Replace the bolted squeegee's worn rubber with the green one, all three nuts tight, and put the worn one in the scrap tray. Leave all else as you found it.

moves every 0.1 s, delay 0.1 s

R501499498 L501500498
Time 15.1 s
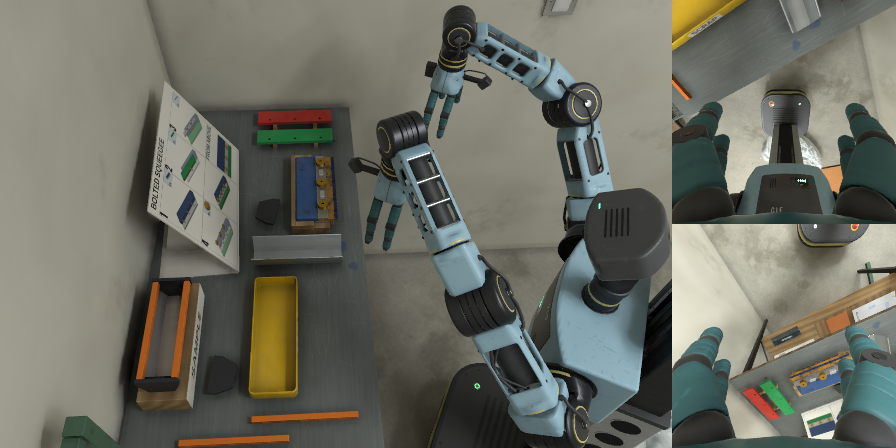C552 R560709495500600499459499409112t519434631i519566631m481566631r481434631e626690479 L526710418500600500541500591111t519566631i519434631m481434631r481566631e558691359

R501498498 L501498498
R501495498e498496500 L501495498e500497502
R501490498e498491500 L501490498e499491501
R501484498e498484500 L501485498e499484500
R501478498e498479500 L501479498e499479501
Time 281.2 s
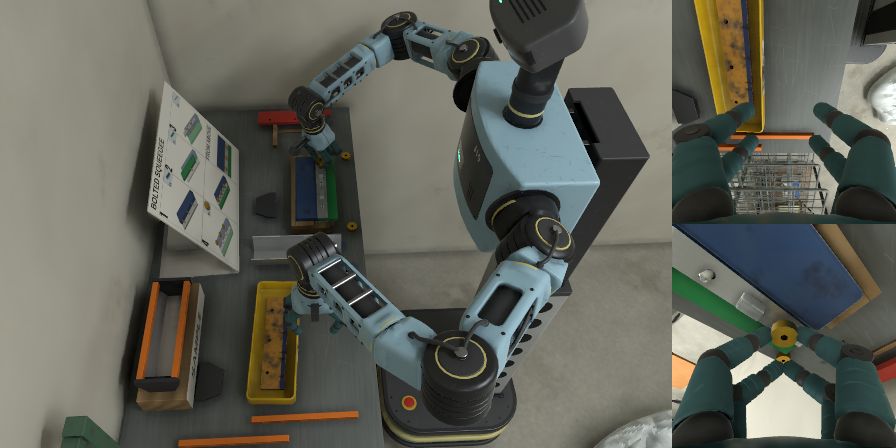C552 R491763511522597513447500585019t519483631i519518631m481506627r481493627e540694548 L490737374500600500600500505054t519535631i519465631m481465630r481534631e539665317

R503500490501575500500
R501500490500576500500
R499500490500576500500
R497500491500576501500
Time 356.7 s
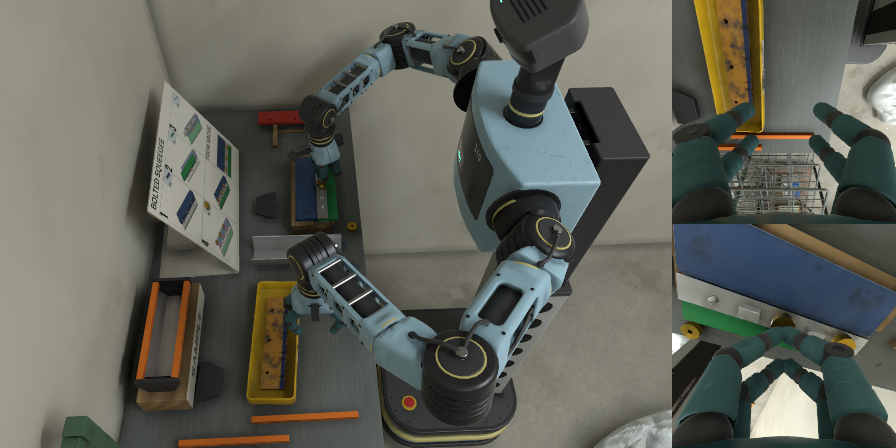C552 R492760492508599507440500580000t519494630i519504631m481505631r481495630e539698546 L490737374500600500600500505054t519535631i519465631m481465630r481534631e539664317

R491500505500421500500
R490499503500421500500
R490500500500420500500
R490500498500425499500
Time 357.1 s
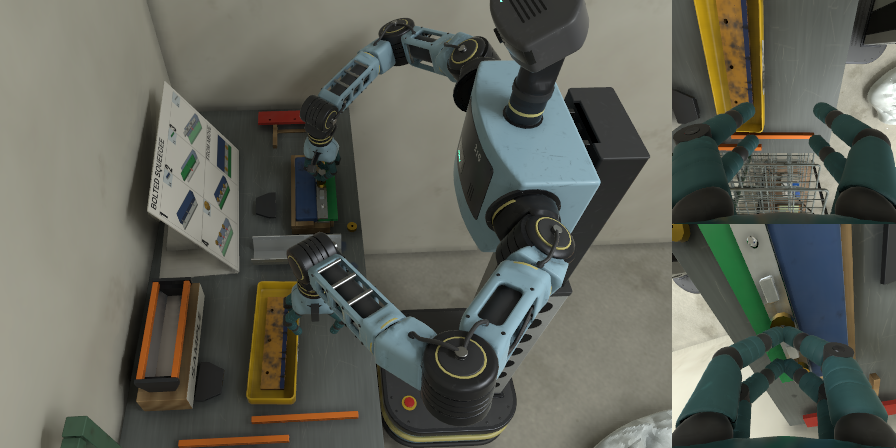C552 R489760494500599511400499503000t519494630i519504631m481505631r481495630e538696546 L490737374500600500600500505054t519535631i519465631m481465630r481534631e539664317

R494505498500445499500
R497509499500474500500
R503509501500514500500
R508507503500546500500
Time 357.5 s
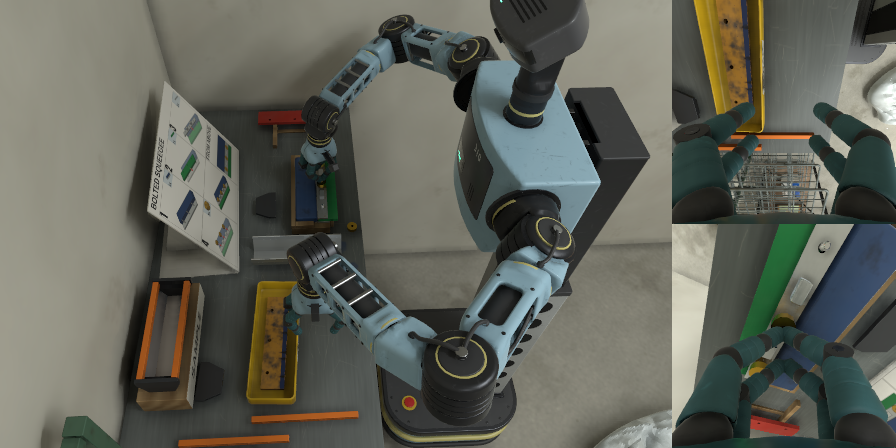C552 R486761493494599509414500449000t519494630i519504631m481505631r481495630e538695547 L490737374500600500600500505054t519535631i519465631m481465630r481534631e539664317

R511507502500568500500
R512507501501577500500
R513507498501580500500
R512507495501581500500
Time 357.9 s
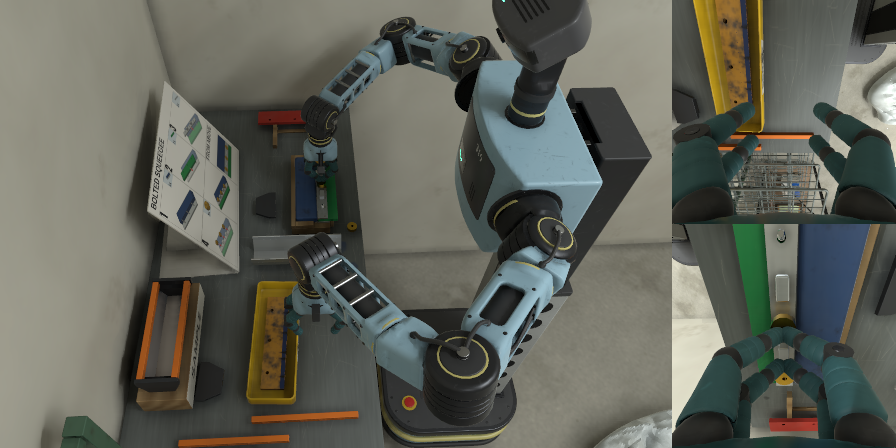C552 R489761494501600509402500517000t518494630i519504630m481505631r481495630e539697546 L490737374500600500600500505054t519535631i519465631m481465630r481534631e539664318

R510507493501581500500
R509507491501581500500
R506507490501581499500
R504507489500581499500
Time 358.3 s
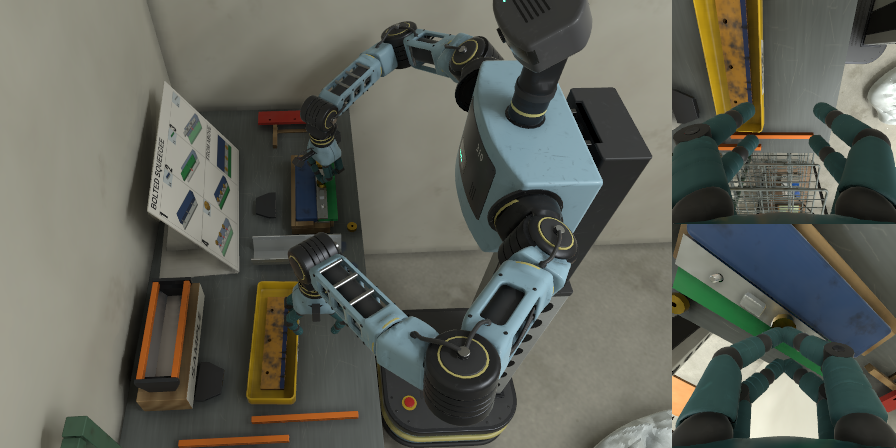C552 R493761492508600505452500588000t518494630i519504631m481505631r481495630e540700546 L490737374500600500600500505054t519535631i519465631m481465630r481534631e539664318

R501507488500581499500
R498507489500581499500
R495507490500581499500
R493507491499581499500
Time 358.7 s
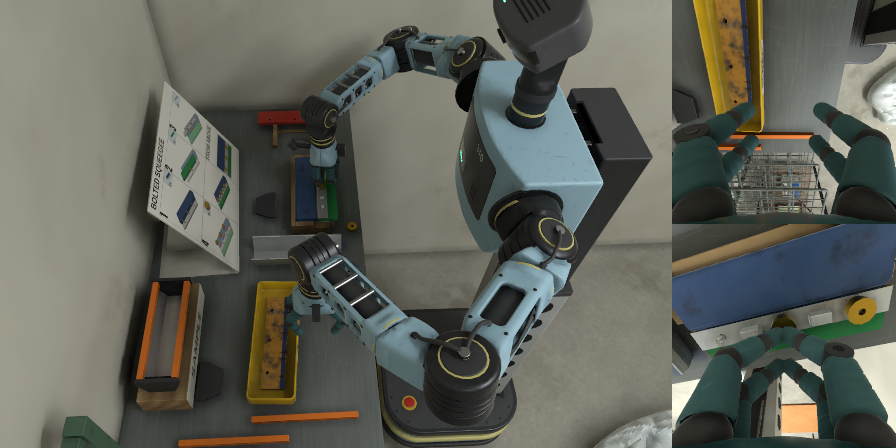C552 R493761488508600496539500592000t518494630i519504631m481505631r481495630e541703545 L490737374500600500600500505054t519535631i519465631m481465630r481534631e539665318

R491507493499581500500
R490507495498580500500
R490507497498580500500
R490507500498580500500
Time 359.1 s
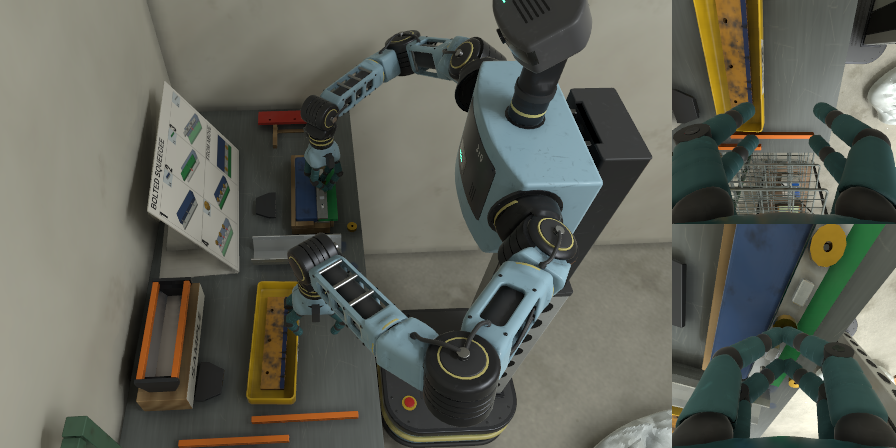C552 R490761485501600491596501526000t518494630i519504630m481505631r481495630e543705545 L490737374500600500600500505054t519535631i519465631m481465630r481534631e539664318

R490507502498581500500
R491507504498581500500
R492507506498581500500
R493507508498581501500
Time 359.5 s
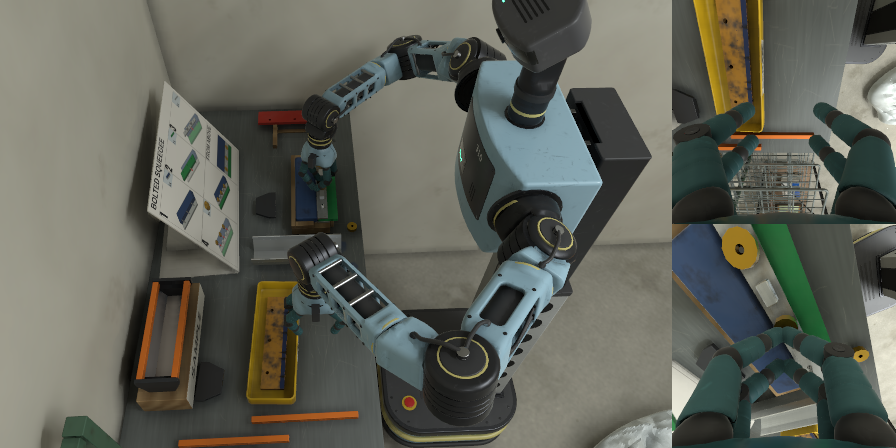C552 R486761486493600493581501441000t518494630i519504630m481505631r481495630e544708544 L490737374500600500600500505054t519535631i519465631m481465630r481534631e539664318

R495507509498581501500
R497507510499581502500
R500507511499581502500
R502507510499577502500
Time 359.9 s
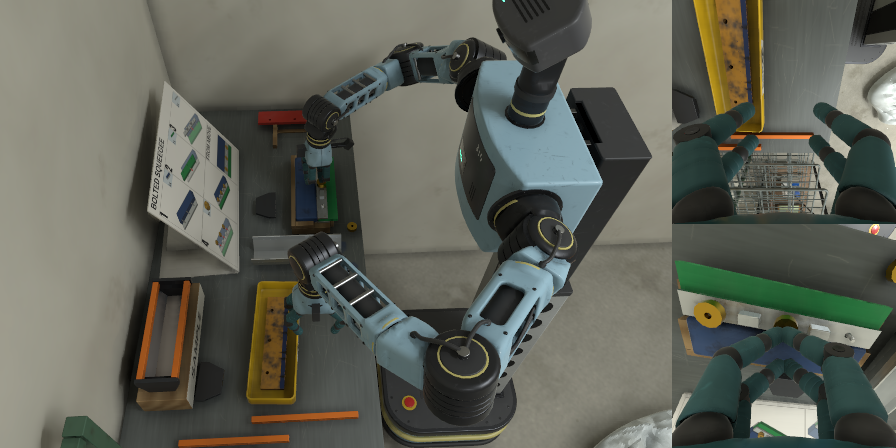C552 R484761490490600501504501400000t518494630i519503630m481505631r481495630e545712541 L490737374500600500600500505054t519535631i519465631m481465630r481534631e539664318

R502507507499556502500
R501507504500532501500
R500507501500513501500
R500507500500505501500
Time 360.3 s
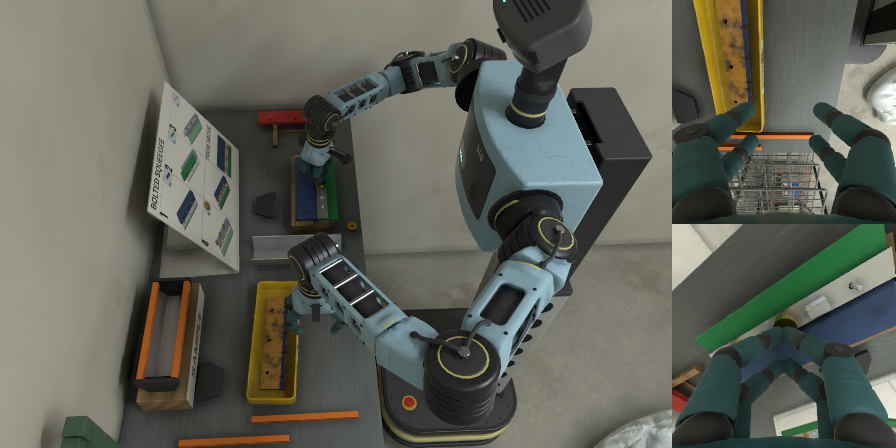C552 R485761492492600506449501414000t519494630i519504630m481505631r481495630e546715539 L490737374500600500600500505054t519535631i519465631m481465630r481534631e539664318

hold
hold
hold
R498501496500479501500
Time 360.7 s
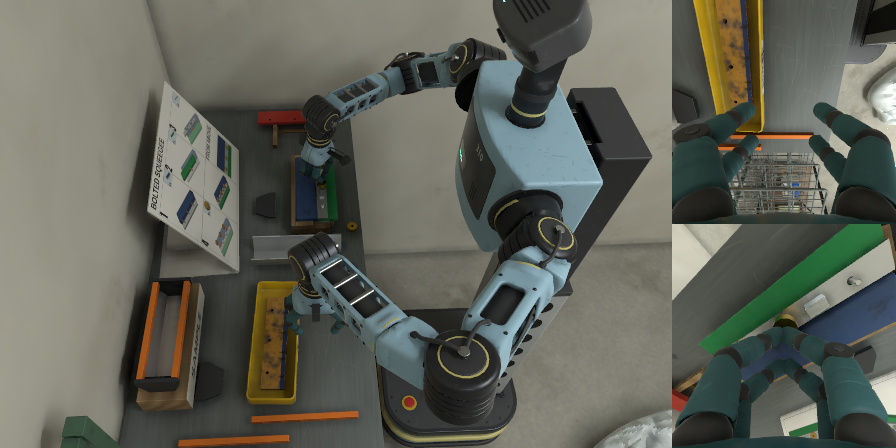C552 R485761492492600506447501415000t519494630i519503630m481505631r481495630e546715539 L490737374500600500600500505054t519535631i519465631m481465630r481534631e539664318

R497497493500457501500
R497496491500439501500
R500496490500433501500
R504497490500431500500
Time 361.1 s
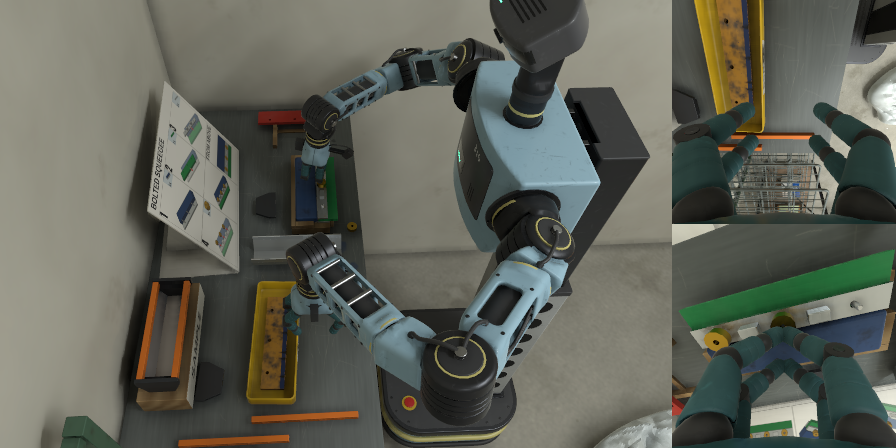C552 R484760489490599500500500400000t519494630i519504631m481505631r481495630e545712542 L489737374500600500600500505054t519535631i519465631m481465630r481534631e539665317

R506498490500430500500
R507499491500430500500
R507500493500430499500
R508500494500430499500
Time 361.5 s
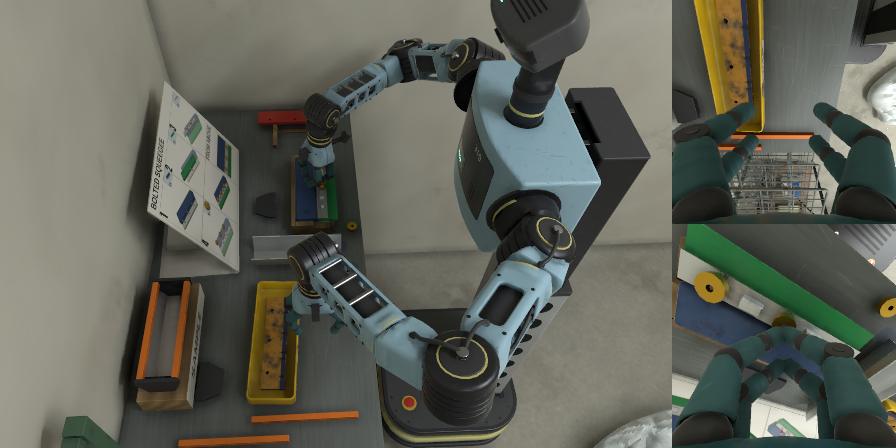C552 R486760486492599493571501430000t519494630i519504631m481505631r481495630e544708544 L490737374500600500600500505054t519535631i519465631m481465630r481534631e539664317

R509500496500430499500
R511500498500429499500
R512500499500429499500
R511499501500430499500
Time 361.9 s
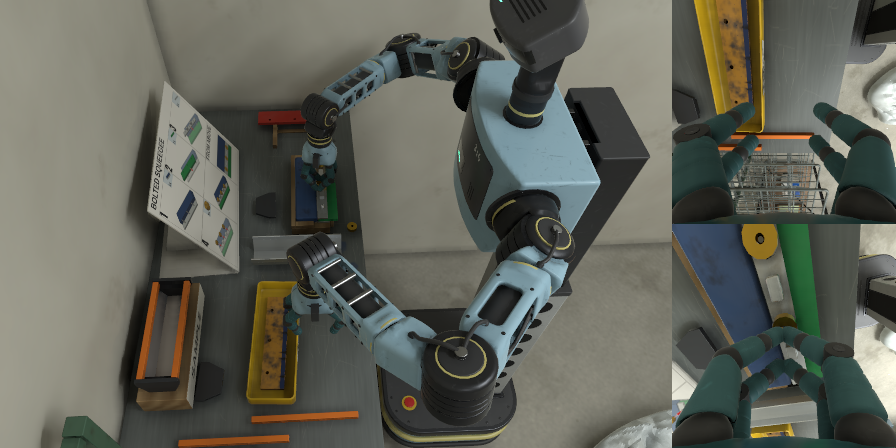C552 R489760485500600490600500502000t519494630i519504631m481505631r481495630e543705545 L490737374500600500600500505054t519535631i519465631m481465630r481534631e539664317

R511499503499430499500
R510499505499430499500
R509501507500433500500
R506505506500452500500
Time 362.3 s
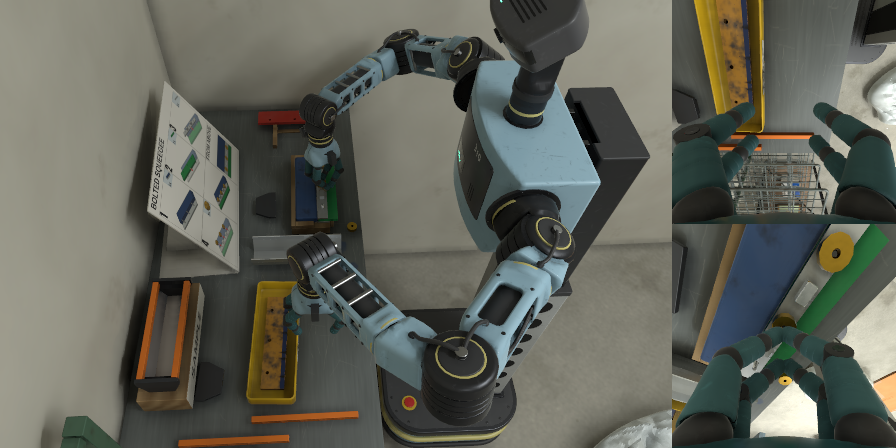C552 R492760486508599493569500573000t519494630i519504631m481505631r481495630e541703545 L490737374500600500600500505054t519535631i519465631m481465630r481534631e539664317

R503509503500477500500
R499509498500511500500
R497507495500539500500
R494507494499557500500
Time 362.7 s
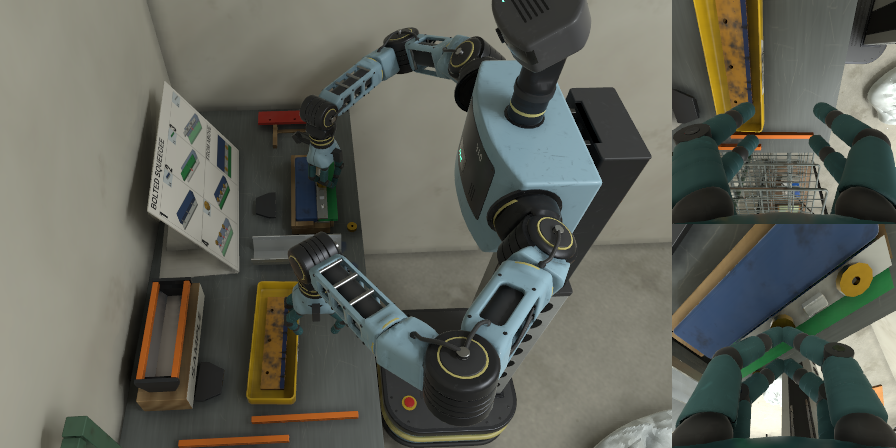C552 R492761487507600494565500576000t518494630i519504631m481505631r481495630e541703545 L490737374500600500600500505054t519535631i519465631m481465630r481534631e539664318

R493507494499565500500
R492507496499567500500
R491507497498568500500
R490507499498568500500
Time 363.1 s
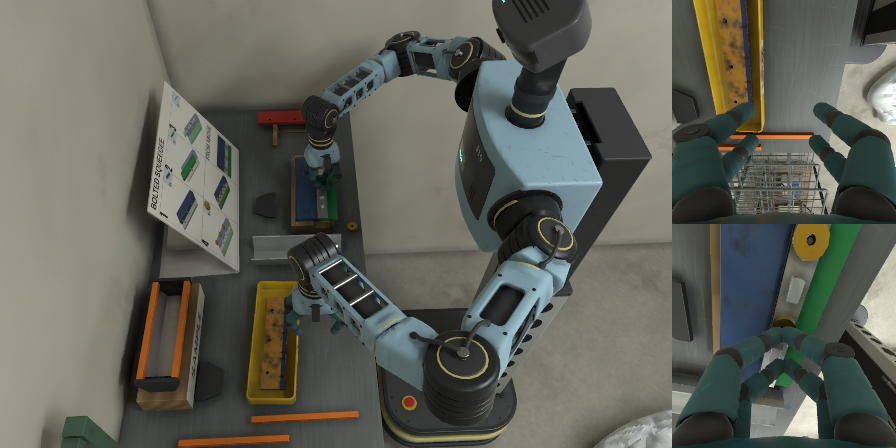C552 R489761485501600492599500514000t518494630i519504630m481505631r481495630e543705545 L490737374500600500600500505054t519535631i519465631m481465630r481534631e539664318

R491507501498565500500
R493507501498547500500
R496507501498527501500
hold
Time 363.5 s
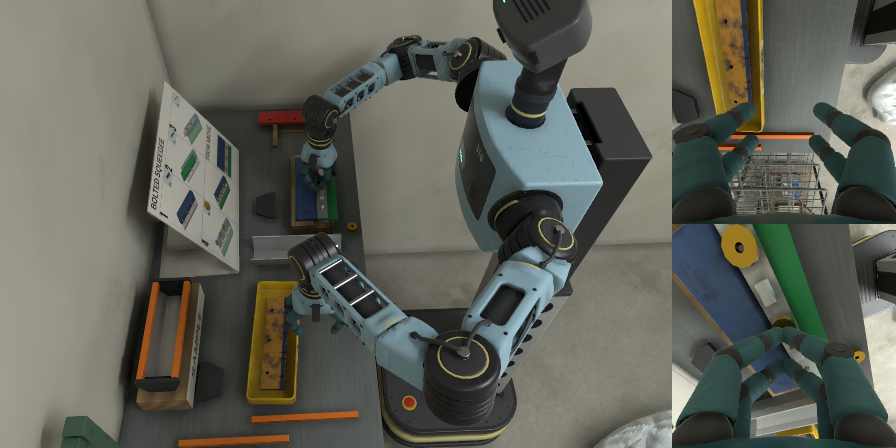C552 R487761486496600492591500458000t518494630i519504630m481505631r481495630e544707544 L490737374500600500600500505054t519535631i519465631m481465630r481534631e539664318

hold
hold
hold
hold
hold
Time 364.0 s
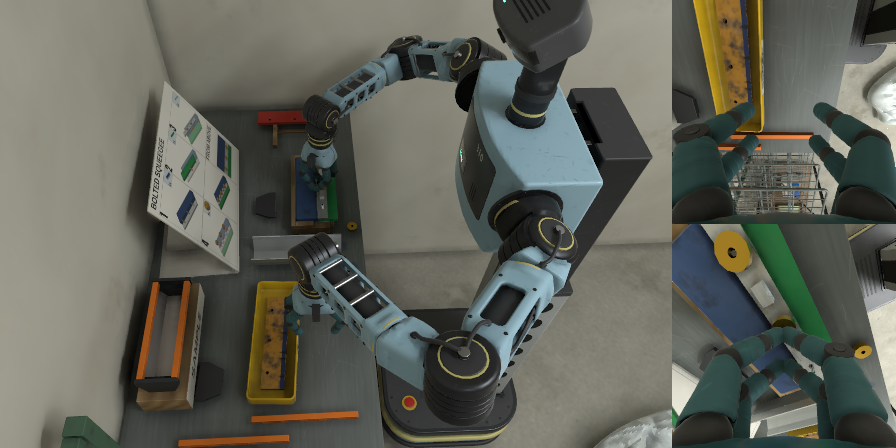C552 R487761486495600492589501455000t518494630i519504630m481505631r481495630e544707544 L490737374500600500600500505054t519535631i519465631m481465630r481534631e539664318

hold
R501500499498489500500t500514493i500478487m500480488r500520488
R503494499496476500500t500502497i500493495m500494495r500506495
R506492499493461501500t500487500i500513500m500513500r500487500
R508491501489451501500t500481501i500522501m500521501r500480501
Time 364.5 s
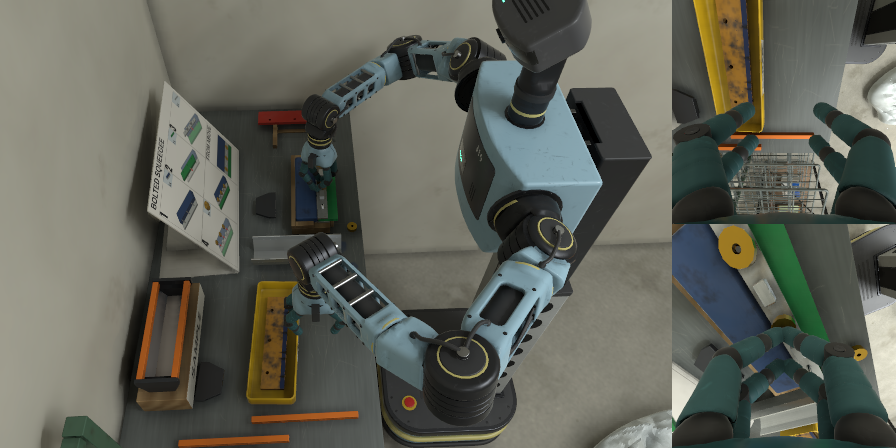C552 R487761485497599489595500469000t518493630i519505630m481506630r481494630e544706545 L489737374500600500600500505054t519535631i519465631m481465630r481534631e539665318

R511494502488444500500
R510496503488440499500r500488501
R508499504492438498500m500505500
R506501504496440498500
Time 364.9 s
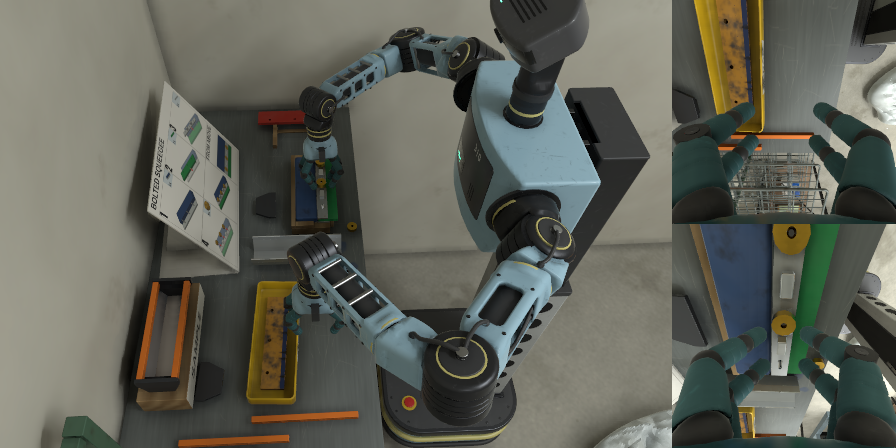C552 R490759486507597478595500531034t518475631i519525632m481525631r481476631e544703547 L490736374500600500600500505054t519535631i519465631m481465630r481534631e539664317

R505504503499449499500t500499500
R504506503500462500500
R504510502500477500500
R503514501
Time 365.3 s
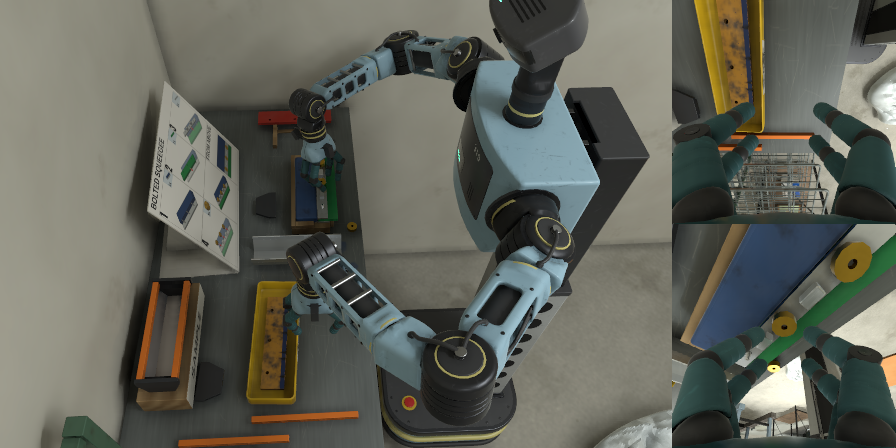C552 R492760487519597484565500576036t518474631i519526632m481526631r481474631e541704544 L489737374500600500600500505054t519535631i519465631m481465630r481534631e539664317

R502512500
hold
hold
hold
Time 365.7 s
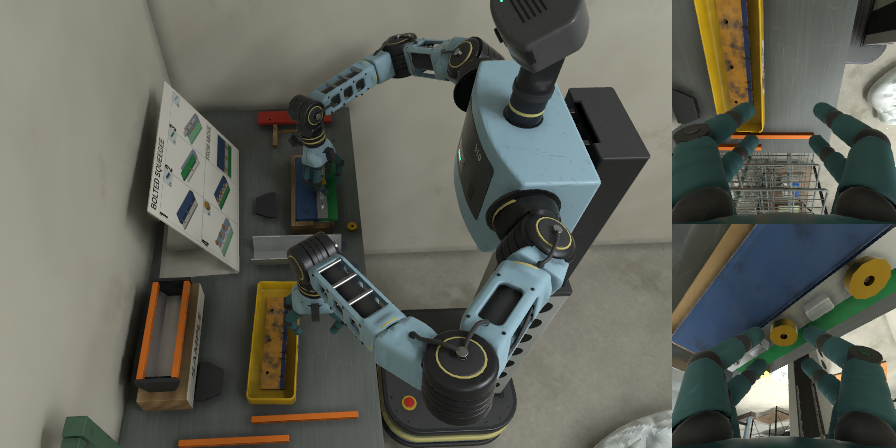C552 R492763487520597485560500580036t518474631i519526632m481526631r481474631e541705543 L490737374500600500600500505054t519535631i519465631m481465630r481534631e539664317

Rt500506500i500493500m500494500r500506500
Rt500504499i500496499m500496499r500503499
Rt500509497i500485495m500486496r500514496
Rt500516494i500475490m500475490r500525490
Rt500520492i500470485m500470486r500530486
